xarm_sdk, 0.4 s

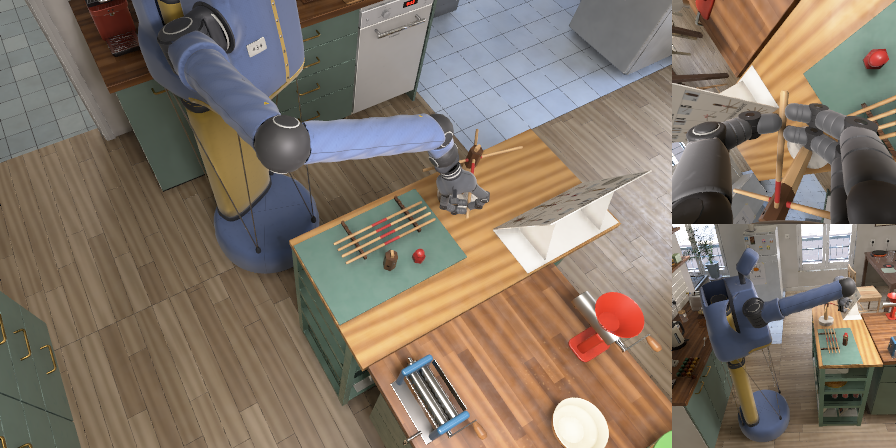R 928 7 1126, 43 20 -88, -80 -36 -47, 2, tips 0 -14 159, 15 10 160, -15 10 160. Base. Camera 1073 -910 2419, -29 42 -86, 80 60 3
arm.set_servo_cartesian([927.8, 7.0, 1126.1, -151.8, 0.4, -65.4])
arm.set_gripper_position(11)
arm.move_thumb(0.0, -14.2, 158.9)
arm.move_index(15.2, 10.3, 160.4)
arm.move_middle(-15.2, 10.4, 160.3)
base.move(0.0, 0.0, 0.0)

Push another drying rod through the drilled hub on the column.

arm.set_servo_cartesian([903.8, 58.7, 1126.3, -151.8, 0.5, -65.3])
arm.set_gripper_position(1)
arm.move_thumb(0.0, -7.6, 155.2)
arm.move_index(15.2, 4.3, 157.3)
arm.move_middle(-15.2, 3.9, 156.3)
base.move(-0.1, 0.0, 0.0)
